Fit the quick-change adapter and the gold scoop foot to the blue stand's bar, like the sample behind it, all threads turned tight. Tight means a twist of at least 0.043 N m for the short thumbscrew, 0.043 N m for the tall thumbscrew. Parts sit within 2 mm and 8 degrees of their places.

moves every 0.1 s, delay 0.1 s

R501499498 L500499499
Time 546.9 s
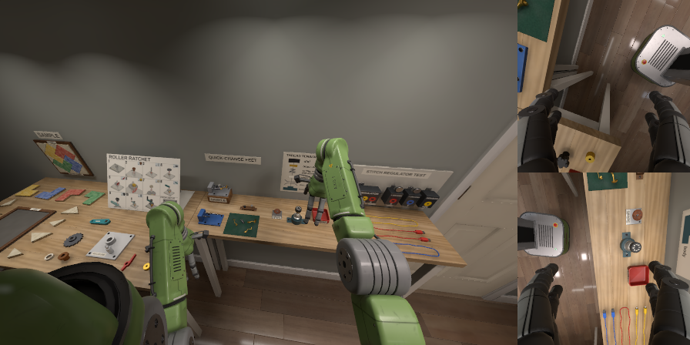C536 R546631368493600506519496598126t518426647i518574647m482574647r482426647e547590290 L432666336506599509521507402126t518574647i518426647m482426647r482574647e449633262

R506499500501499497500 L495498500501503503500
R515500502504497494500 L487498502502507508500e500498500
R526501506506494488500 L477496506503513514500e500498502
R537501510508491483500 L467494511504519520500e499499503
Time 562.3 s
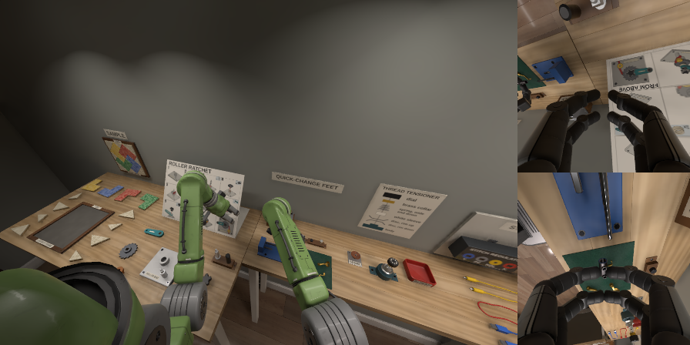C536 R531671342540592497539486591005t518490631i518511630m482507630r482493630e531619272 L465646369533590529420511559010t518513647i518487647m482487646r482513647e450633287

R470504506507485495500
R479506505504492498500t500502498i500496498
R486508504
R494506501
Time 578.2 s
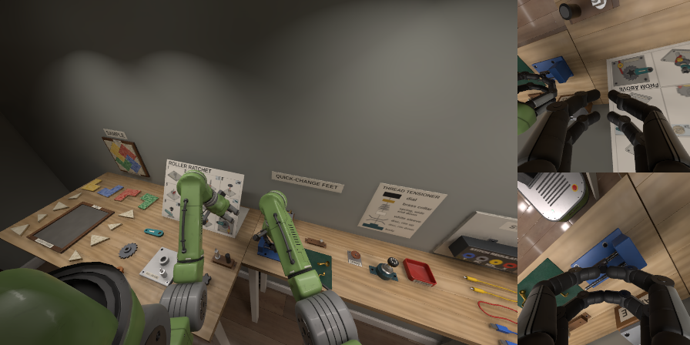C536 R511671352507600505449500586006t518488631i518511631m482506630r482494630e529622276 L465646369533590529420510559010t518513647i518487647m482487646r482513647e449632286

R502500492500545500500
R501500492500545500500
R500500492500544500500e500493501
R499500492500545500500
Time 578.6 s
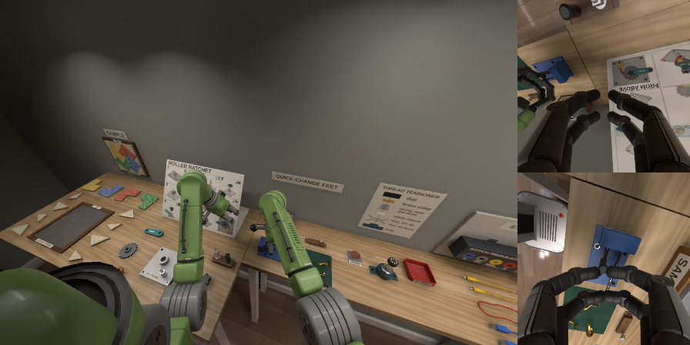C536 R511671349508600500511500599006t518489631i518511631m482506630r482494630e529618276 L465646369533590529420510559010t518513647i518487647m482487646r482513647e449632286

R498500492500545500500
R497500493500545501500
R496500493500545501500
R495500494500545500500
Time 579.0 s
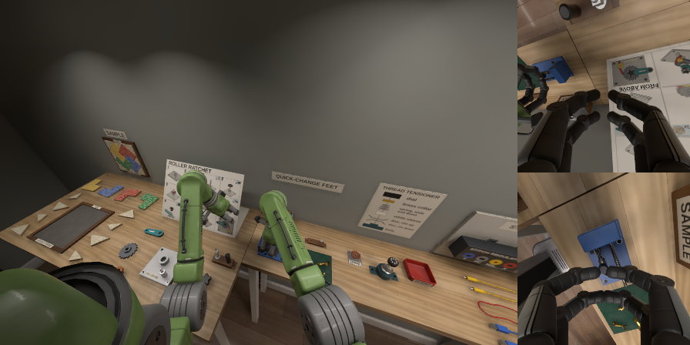C536 R510671347506600495568500574006t518489631i518511631m482506630r482494630e529614276 L465646369533590529420510559010t518513647i518487647m482487646r482513647e449632286

R494500495500545500500e500493501
R494500496500544500500e500496501
R494500497500543501500e500499501
R494500498500537501500e500500501
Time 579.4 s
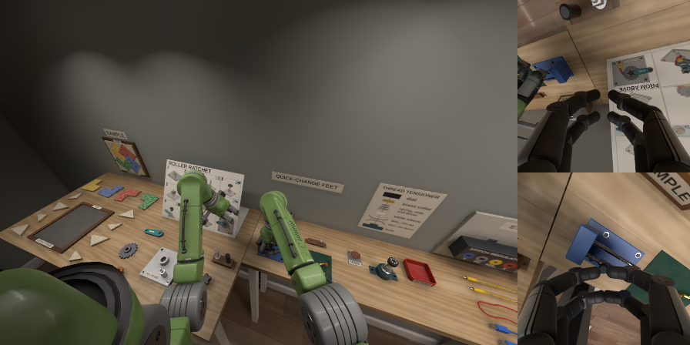C536 R508672345502600492598500519006t518489631i518511631m482506630r482494630e529611276 L465646369533590529420510559010t518513647i518487647m482487646r482513647e449632286

R496500498500529500500
R498500499500516500500
hold
R500500499
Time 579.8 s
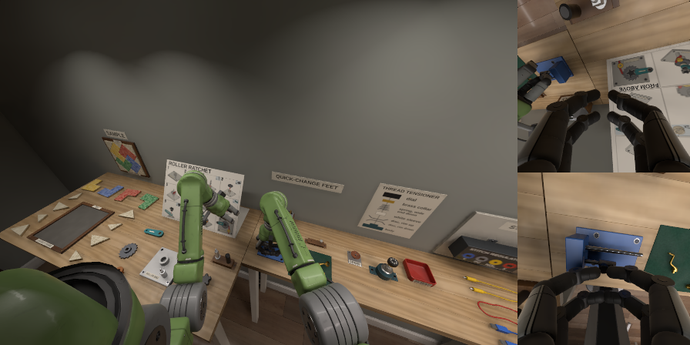C536 R506672345499600492599500484006t518489631i518512631m482506630r482494630e529610276 L465646369533590529420510559010t518513647i518487647m482487646r482513647e449632286

hold
Rt500505497i500493497m500495497r500505497
Rt500502499i500497499m500498499r500502499
Rt500499500i500501500m500501500r500499500
Rt500498500
Rt500497500i500502500m500502500r500498500
Rt500497500i500503501m500502500r500498500
Rt500495500i500507500m500507500r500493500
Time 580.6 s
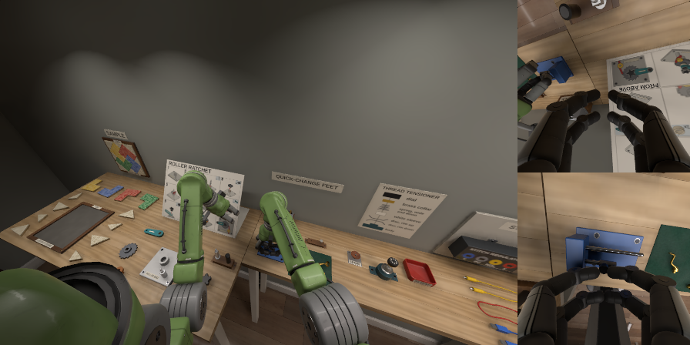C536 R506672345498600492599500484009t518487631i518512631m482507630r482493630e529610276 L465646369533590529420510559010t518513647i518487647m482487646r482513647e449632286

Rt500497500m500508500r500492500
Ri500503499
Ri500499500
R501499498500499500500i500498500
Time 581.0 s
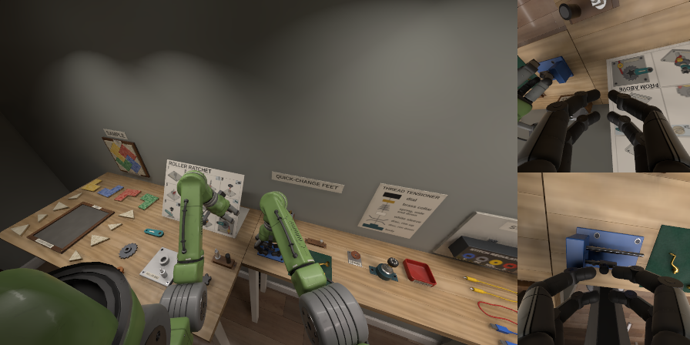C536 R506672345498600492599500484019t518483631i518518631m482515630r482485630e529611276 L465646368533590529420510559010t518513647i518487647m482487646r482513647e449632286

R502499498500491500500
R504499499500480500500
R506499500500466500500
R507500500500455500500
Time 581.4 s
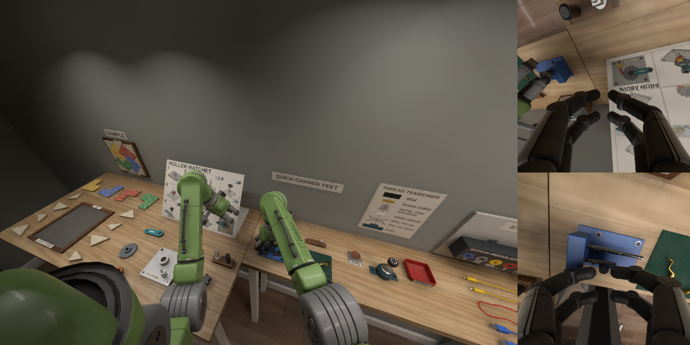C536 R507672345500600492600500498017t518483631i518517631m482516630r482484630e529611276 L465646369533590529420510559010t518513647i518487647m482487646r482513647e449632286

R508500501500448500500e499513501 Le500499501
R508500503501445499500
R507500505501444499500
R505499505500443500500
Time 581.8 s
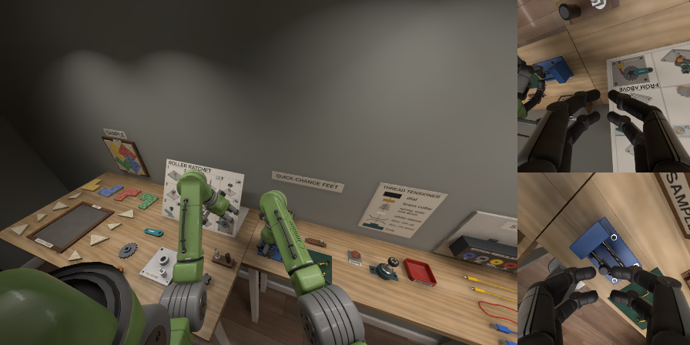C536 R510671346505600494578500563017t518483631i518517631m482516630r482484630e529614276 L465645368533590529420511559010t518513647i518487647m482487646r482513647e449631286

R504500506500443500500
R503499507500443500500
R501499507500443499500
R499499507500443499500
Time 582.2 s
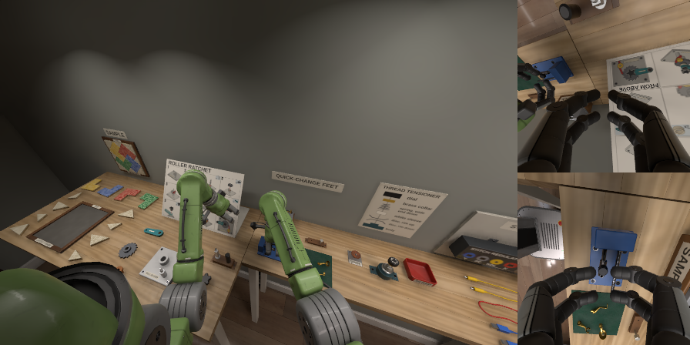C536 R511671349508600500508500600017t518483631i518517631m482516630r482484630e529619276 L465645369533590529420510559010t518513647i518487647m482487646r482513647e449631286

R497500506501444500500
R496500506501444500500
R495500504500444500500
R494499504500443500500
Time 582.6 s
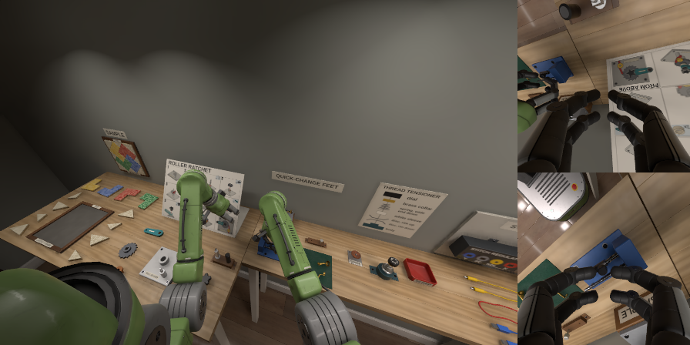C536 R510671353506600507434499575017t518483631i518517631m482516630r482484630e529623276 L465645368533590529420510559010t518513647i518487647m482487646r482513647e449631286

R493499502500443500500
R492499500501443500500
R492499498501443500500
R493500497500443499500
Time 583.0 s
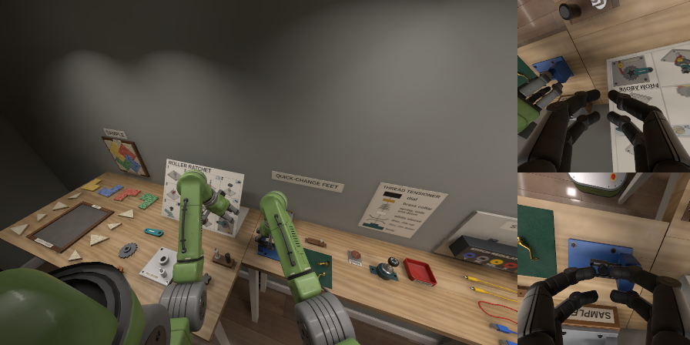C536 R507671354500600509400500504017t518483631i518517631m482516630r482484630e529626276 L465645368533590529420510559010t518513647i518487647m482487646r482513647e449631286

R493500495500444499500
R494500494500444500500
R495499493500445500500
R497499493500449500500
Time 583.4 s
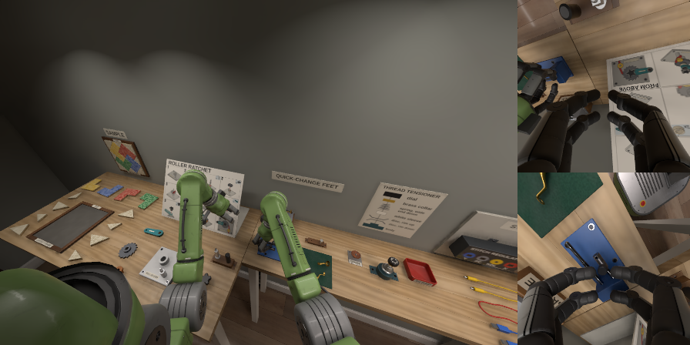C536 R503672353494600507428500431017t518483631i518517631m482516630r482484630e529627277 L465645369533590529420510559010t518513647i518487647m482487646r482513647e449631286

R497499493500460500500
R499500494500472500500
R500499496501485500500
hold
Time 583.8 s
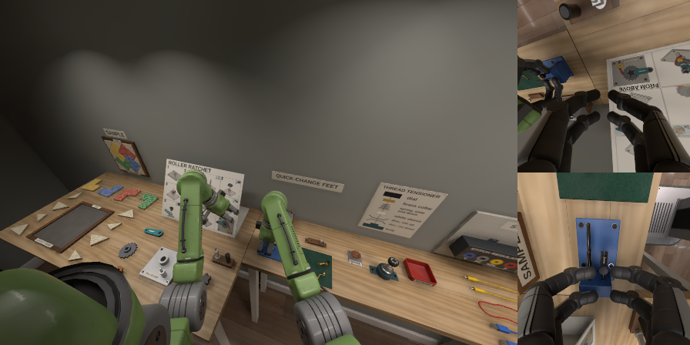C536 R502672351492600502479500402017t518483631i518517631m482516630r482484630e529628277 L465645368533590529420510559010t518513647i518487647m482487646r482513647e449631286

R501499499500499500500
hold
hold
Rt500503500i500497500m500497500r500503500
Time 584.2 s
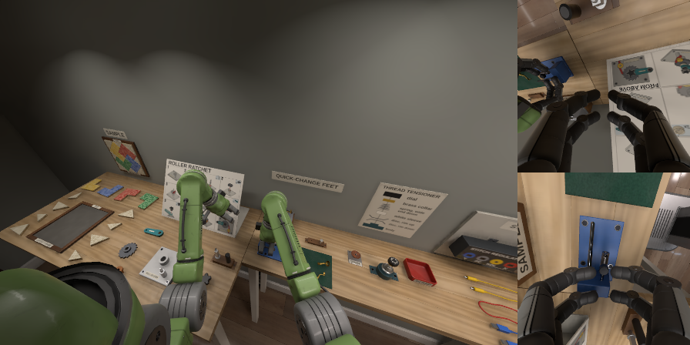C536 R502672351491600502484500401017t518483631i518517631m482516630r482484630e529628277 L465645369533590529420510559010t518513647i518487647m482487646r482513647e449631286

Rt500506500i500495500m500495500r500505500
Ri500495500
Rt500504500i500495500m500495500r500505500
Rt500498499i500500499m500495500r500505500
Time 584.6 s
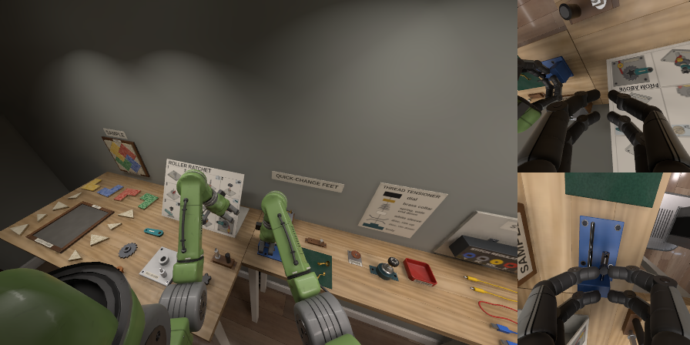C536 R502672351491600502484500401009t518488631i518513631m482512630r482488630e529628277 L465645368533590529420510559010t518513647i518487647m482487646r482513647e449631286

Rt500498499i500500499m500495500r500505500
Rm500495500r500505500
Rt500501499i500498499m500499499r500501499
Rt500504499i500495498m500497498r500503498
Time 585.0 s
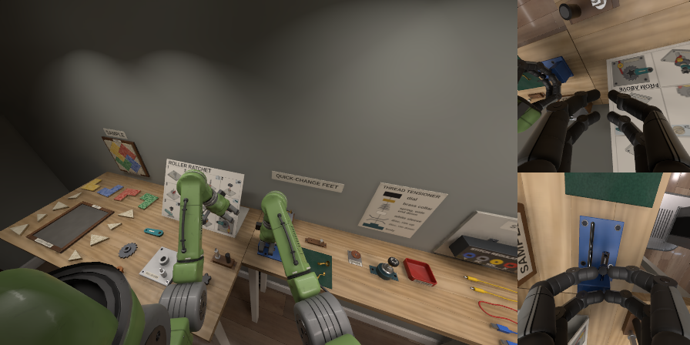C536 R502672351491600502484500401010t518486630i518513630m482507631r482493631e529628277 L465645368533590529420510559010t518513647i518487647m482487646r482513647e449631286

Rt500506498i500491497m500494496r500506496
R500499498500502500500i500492496
R501499499500510500500t500503499i500495498m500496498r500503498
R501500501500519500500i500495497m500497498r500503498
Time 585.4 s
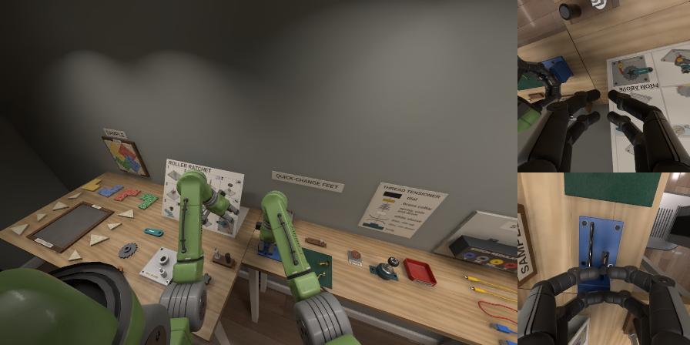C536 R502671351492600502482500402007t518488630i518511631m482506630r482494630e529628277 L465645368533590529420510559010t518513647i518487647m482487646r482513647e449631286

R502500503500531501500
R503500503500539501500
R505500503500543500500
R505501503500543500500
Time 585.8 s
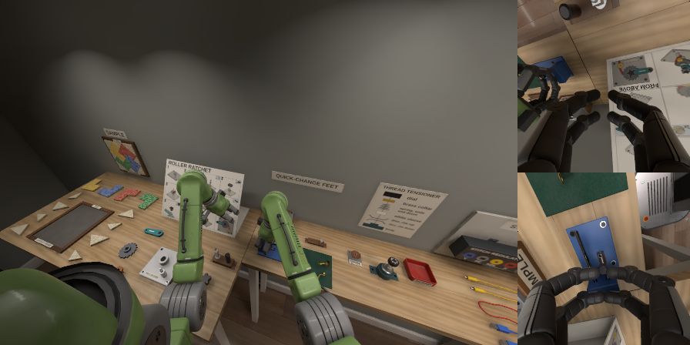C536 R503671352493600506440500420007t518488630i518511630m482506629r482494629e529627277 L465645369533590529420510559010t518513647i518487647m482487646r482513647e449631286

R506501502500543500500
R507501501500543500500
R507501500500544500500
R507500500500544500500
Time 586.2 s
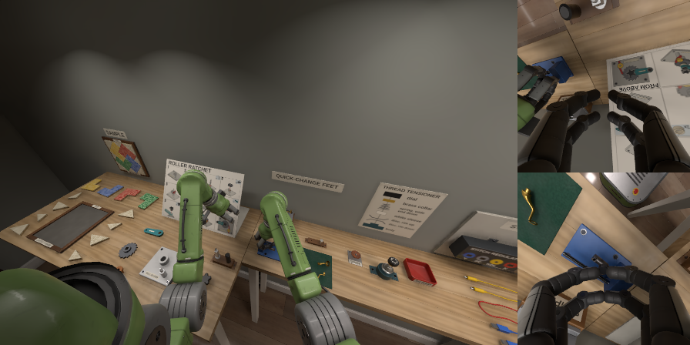C536 R505671354498600508405500470007t518488630i518511630m482506629r482494629e529626276 L465645369533590529420510559010t518513647i518487647m482487646r482513647e449631286

R507500499500543500500
R507500498500544501500e500497499
R507500496500544501500e500499500
R506501496500544500500
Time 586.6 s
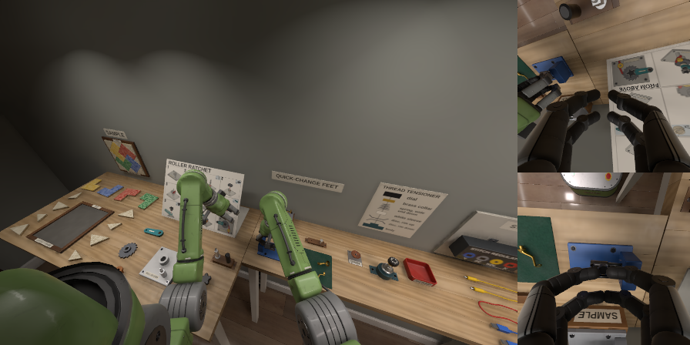C536 R508671354502600508405500532007t518488630i518511630m482506629r482494629e529623276 L465645369533590529420510559010t518513647i518487647m482487646r482513647e449631286

R506501495500543500500
R505500494500543500500
R504500493500544500500
R504500493500544500500
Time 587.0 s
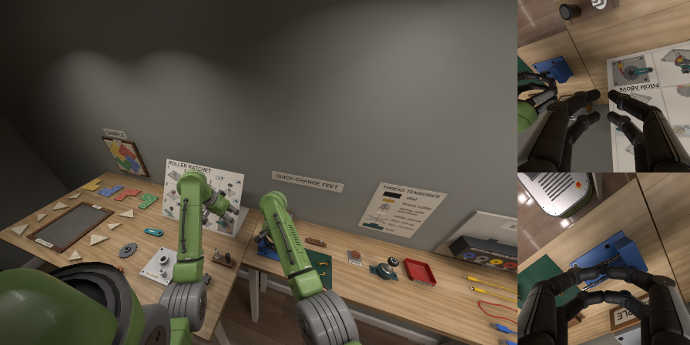C536 R510672352507600505441500581007t518488630i518511630m482506629r482494629e529621276 L465645369533590529420510559010t518513647i518487647m482487646r482513647e449631286

R503501493500544500500
R502501492500544500500
R500500492500544500500
R499500492500543500500
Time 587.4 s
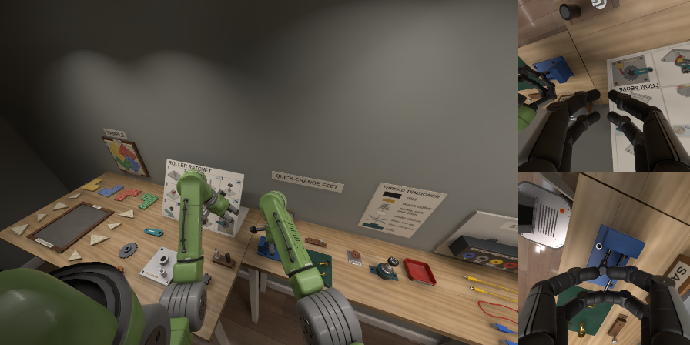C536 R511672350508600500500500600007t518488630i518511630m482506629r482494629e529617276 L465645369533590529420510559010t518513647i518487647m482487646r482513647e449631286

R498501492500543500500e499493502
R497501493500543500500e500494502
R496500494500544500500
R495500494500544500500
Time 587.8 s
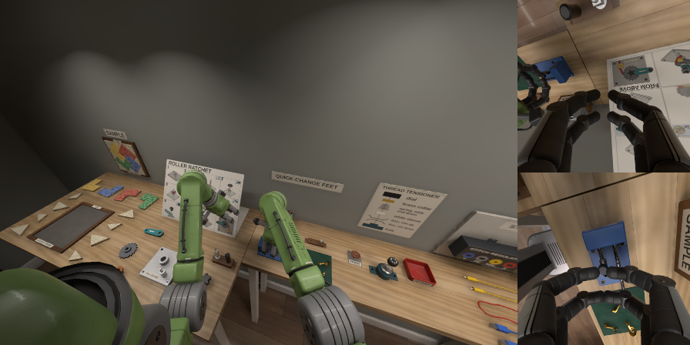C536 R510672347507600495558500581007t518488630i518511630m482506629r482494629e529615276 L465646369533590529420510559010t518513647i518487647m482487646r482513647e449632286

R494501495500544500500e500494502
R494501496500544500500e500499502
R494500496499543500500
R494500497499542501500e500498502
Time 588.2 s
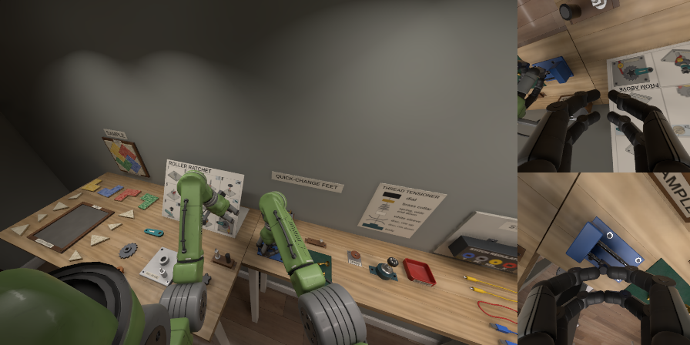C536 R508672345503600492595500532007t518488630i518512630m482506629r482494629e529612276 L465646369533590529420510559010t518513647i518487647m482487646r482513647e449631286

R495501498500536501500e501501501
R496501499500527500500e500501501
R498500499500515500500
hold
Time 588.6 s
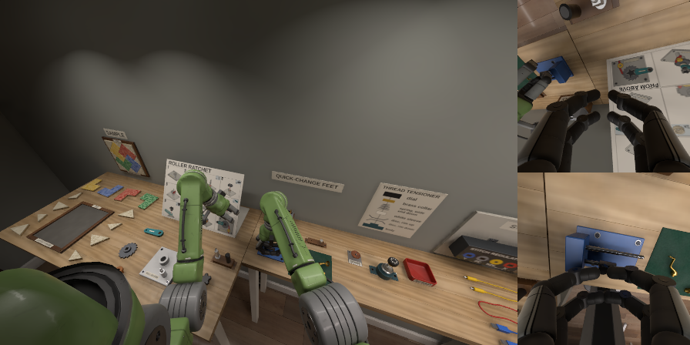C536 R506672345499600492599500486007t518488630i518512630m482506629r482494629e529611276 L465645369533590529420510559010t518513647i518487647m482487646r482513647e449631286

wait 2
Rt500501499i500497499m500498499r500502499
Rt500501500i500499500m500499500r500501500
Rt500499500i500501500m500501500r500499500
Rt500498500i500502500m500502500r500498500
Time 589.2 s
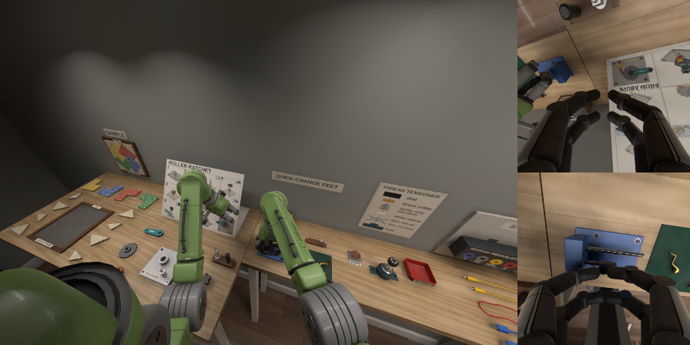C536 R506672345498600492599500484007t518488630i518512630m482507630r482493630e529611276 L465645369533590529420510559010t518513647i518487647m482487646r482513647e449631286

Rt500497500i500503500m500503500r500497500
Rt500496500i500504500m500503500r500497500
Ri500506500m500507500r500493500
Ri500503500m500507500r500493500
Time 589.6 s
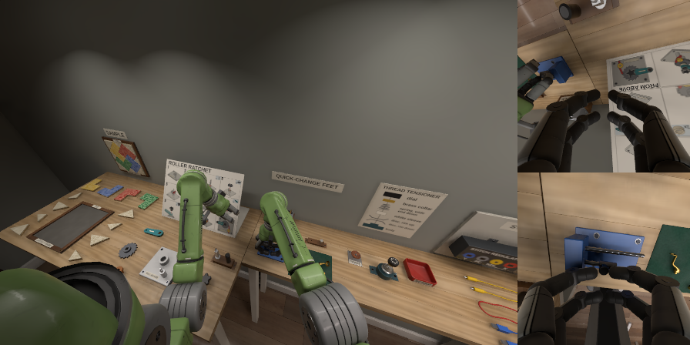C536 R506672345498600492599500484014t518485630i518515630m482510630r482490630e529611276 L465646369533590529420510559010t518513647i518487647m482487646r482513647e449631286

Rt500499501i500500501
Rt500500501m500503501r500497501
R501500498500495500500
R503499498500486500500
